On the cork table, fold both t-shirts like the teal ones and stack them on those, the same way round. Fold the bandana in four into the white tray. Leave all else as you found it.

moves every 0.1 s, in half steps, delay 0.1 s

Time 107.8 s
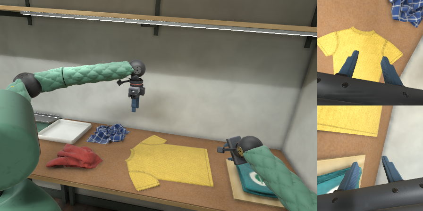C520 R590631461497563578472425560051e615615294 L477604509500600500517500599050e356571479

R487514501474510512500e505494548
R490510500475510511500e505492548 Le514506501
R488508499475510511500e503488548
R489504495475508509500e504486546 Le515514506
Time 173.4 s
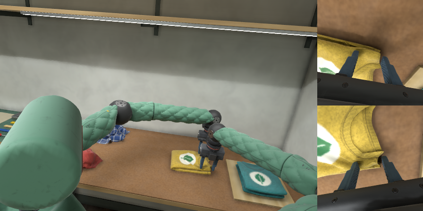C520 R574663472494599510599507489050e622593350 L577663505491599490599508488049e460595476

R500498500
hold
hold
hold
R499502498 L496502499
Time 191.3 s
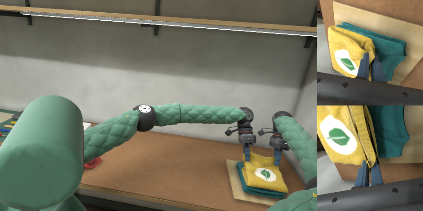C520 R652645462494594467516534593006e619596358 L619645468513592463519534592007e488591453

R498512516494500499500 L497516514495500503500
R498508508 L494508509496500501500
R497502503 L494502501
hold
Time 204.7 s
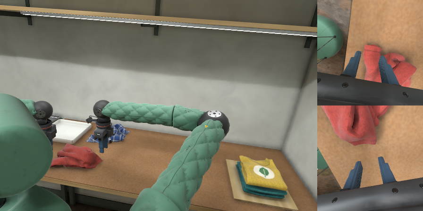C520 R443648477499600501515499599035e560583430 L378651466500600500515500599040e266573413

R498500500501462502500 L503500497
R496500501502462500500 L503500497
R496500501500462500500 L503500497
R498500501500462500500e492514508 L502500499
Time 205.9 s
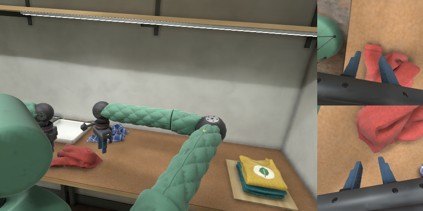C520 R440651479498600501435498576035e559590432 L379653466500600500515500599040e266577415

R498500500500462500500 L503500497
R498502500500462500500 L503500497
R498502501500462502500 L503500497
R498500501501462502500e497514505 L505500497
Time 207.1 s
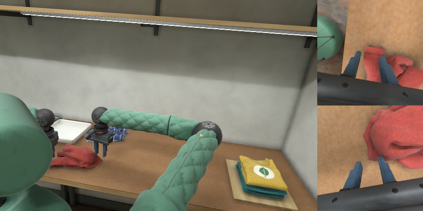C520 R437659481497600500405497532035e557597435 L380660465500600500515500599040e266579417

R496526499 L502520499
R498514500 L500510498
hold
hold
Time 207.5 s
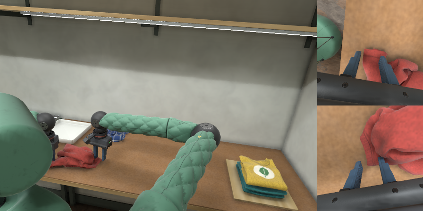C520 R436664481497600500405497532035e556599436 L380664465500600500515500599040e266581418

hold
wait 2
R500502498 L500504498
R500506498 L502508499
R502508499 L502510499
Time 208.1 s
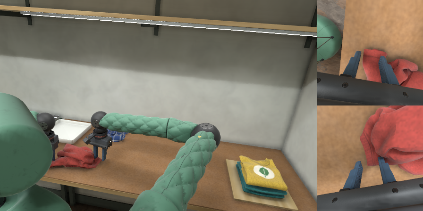C520 R436665481496600501405496532035e556600436 L380664465500600500515500599040e266581418

R502508499 L500508498
R503508497 L501508496e506500508
R501508496 L501508496
R500508498 L502508499
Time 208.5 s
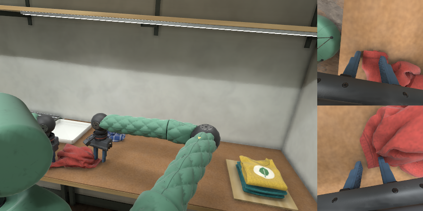C520 R436667481496600500405497532035e556601436 L380667465500600500515500599040e267581419

R500508500 L502508499
L500506498
R502504499
hold
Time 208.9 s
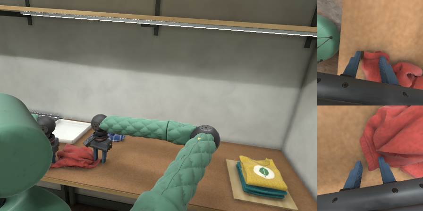C520 R436668481496600501405496532035e556602436 L380668465500600501515499599040e267581419

hold
R496504499500500500489 L501502504498500500486
R492502500 L502502509
L503502507
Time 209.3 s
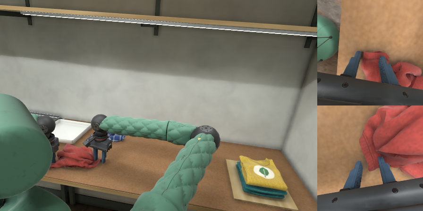C520 R436668481496600501405495532034e556602436 L380668466501600501515499599037e267582419

hold
hold
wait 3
R497502497499500498490 L501502502500500502490
R492502498 L503502507500500502490
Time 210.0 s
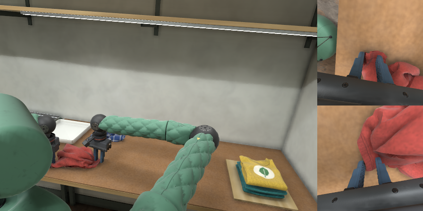C520 R435668481496600501405496532024e555602436 L380668467500600500515499599026e267582419

R494502499500500500500 L503502507500500500490
R500502498500500500497 L502502500500500500497
hold
hold
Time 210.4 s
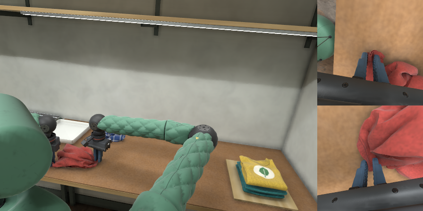C520 R434668481496600501405496532013e554602437 L380668468500600501515499599013e268582420

hold
hold
R499502498500500500494 L501502502500502502493
R494502499500500500494 L503502505500502502493
L503502503498500500500
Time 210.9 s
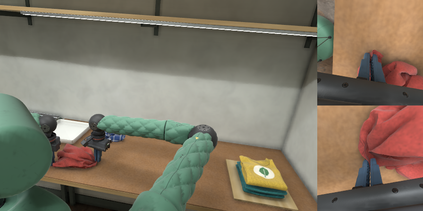C520 R433668481496600501405496532004e554602437 L380668468500600501516499599004e268581420

R498504500498500500495 L501502502
L502502500500500500500
R500502498 L502502500
hold
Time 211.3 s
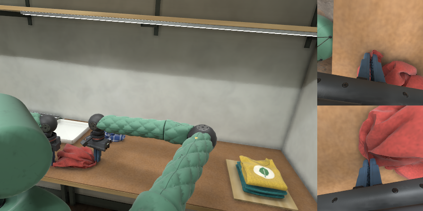C520 R433668481496600501406496533003e553602437 L381668469500600500515500599004e268582420

hold
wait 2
R505490495500504500500e496490501 L503488497
R512476493500510498500e500484498 L505474495
R514464491500512498500e503486497 L507464496
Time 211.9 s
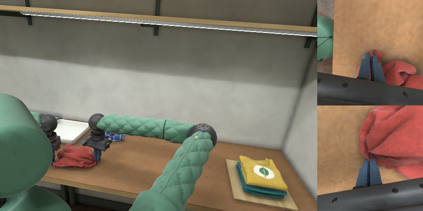C520 R434667481497600501406497534003e553601437 L381667469500600500515500599004e268581420

R514462491499512498500e503486497 L506462493
R514462491499512498500 L506460493
R514462491500512498500 L506462493
R514462493500512498500 L506462493e508484502
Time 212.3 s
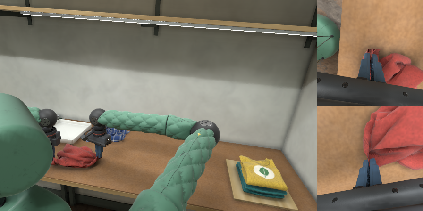C520 R436660480499600500410499543003e555596436 L382659468500600500515500599004e268579419

R516462492499512498500 L508462494
R526452486499518498500 L516452493
R536440478500524500500 L524440493
R541436473500528500500e533468473 L531434491e523468514
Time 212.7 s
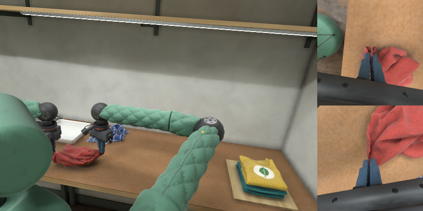C520 R441651478500600500415500553003e558592433 L384650467500600500515500599004e269575418

R541436473500528500500e531468472 L531434491e526466512
R541434475500528500500e529470472 L529436490e526468512
R539436474500526500500e529474472 L529438492e524472512
R541434475498528500500e530472470 L530434493e526468512
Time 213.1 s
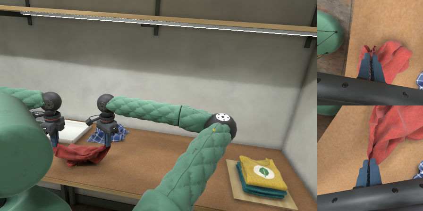C520 R449637472500600501428499569003e566584426 L390637465500600500515500599004e273568419

R541436475498528500500e528474470 L531436491e528470513
R543436475500528500500e528474468 L531434491e528470513
R541436473500526500500e526474469 L529436490e528470511
R541434473500528500500 L529434492e528468511
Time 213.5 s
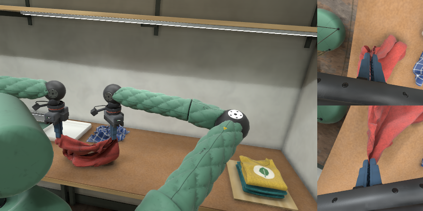C520 R458624467500600500443500582003e573577418 L396624464500600500515500599004e277560420

R541436475500528500500 L531436491e530470511
R541432475500526500500 L531434489e534470512
R539432472498524500500 L534430487e533468510
R537430472498524500500 L534430485e535466508
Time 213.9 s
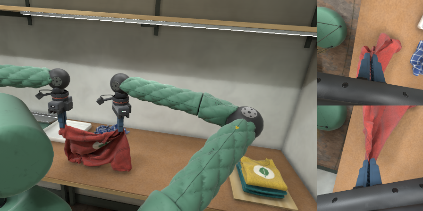C520 R466610462499600500460499592003e579570410 L402610462500600500515500599004e283553420

R537430472500524500500 L534430485e535466508
R537432472500524500500 L534432487e535468508
R537430472500524498500 L532432487e535468508
R537432472500524500500 L532430487e536468506
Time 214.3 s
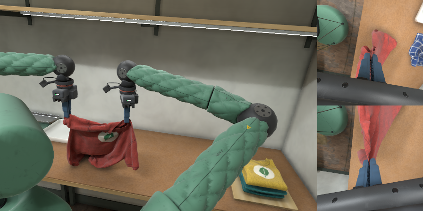C520 R474596456499600500477500597003e584564401 L409596460500600500515500599004e289545420

R537430472500524500500 L532430485e538466505
R539430472500524500500 L534430485e540468505
R537432472498522500500 L532430485e538470505
R536432471498524500500 L532432487e538470505
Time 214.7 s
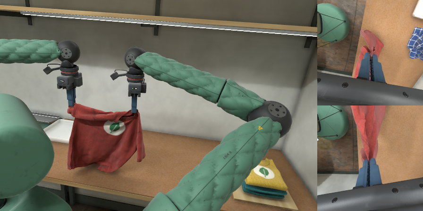C520 R482582451499600500494500600003e588558392 L416581457500600500515500599004e295537420

R536430471500524498500 L532432487e538470505
R536430471500524498500 L532432485e540470503
R533436475500522500500 L528436486e538474503
R521458482500514500500 L516458492
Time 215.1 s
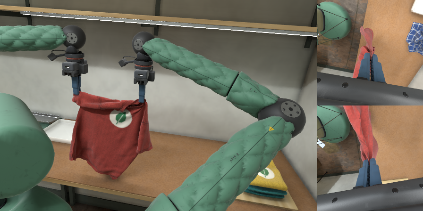C520 R490568445500600500511500599003e591553383 L423567455500600500515500599004e303530419

R506482493
R498496500 L498498500
hold
hold
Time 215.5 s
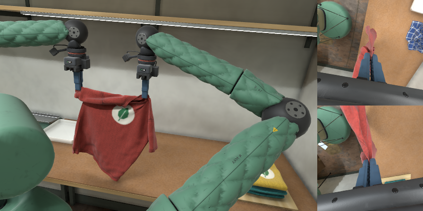C520 R492564444500600500515500599003e592551381 L425564454500600500515500599004e305528418

hold
R497496495 L497496495
R497496495 L495498497
R497496497
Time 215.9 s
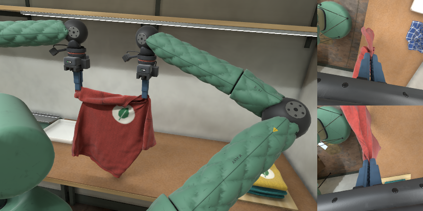C520 R492564444500600500515500599003e592551381 L425564454500600500515500599004e305528418

hold
hold
hold
hold
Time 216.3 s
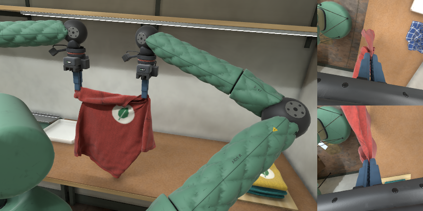C520 R492564444500600500515500599003e592551381 L425564454500600500515500599004e305528418

hold
hold
hold
R498480489 L498488491
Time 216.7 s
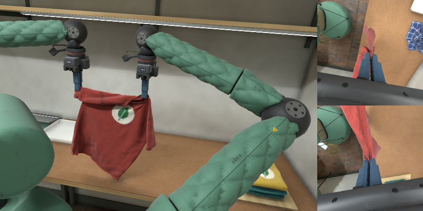C520 R492564444500600500515500599003e592551381 L425564454500600500515500599004e305528418

R498464483 L496480483
R497454479e491472486 L495476478
R497456479e489460475 L495478478
R499454479e490466479 L494478480
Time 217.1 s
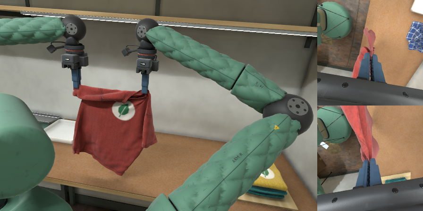C520 R492557441500600500515500599003e591548378 L424561451500600500515500599004e304527417

R498456481e492480492 L496476481
R500458482e490486498 L496478483
R500462482e492490498 L496480483
R499474487 L496486489
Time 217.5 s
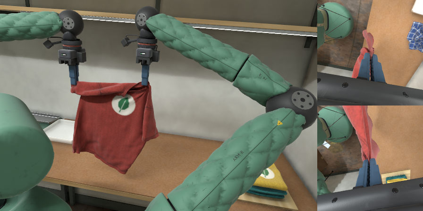C520 R492549437500600500515500599003e589542374 L423556447500600500515500599004e304525415

L497492493
R499496498
hold
hold
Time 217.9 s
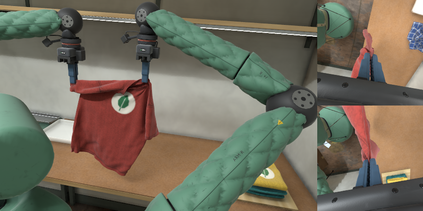C520 R492547436500600500515500599003e589541373 L423555446500600500515500599004e304525414

hold
hold
B501499493
B503495479
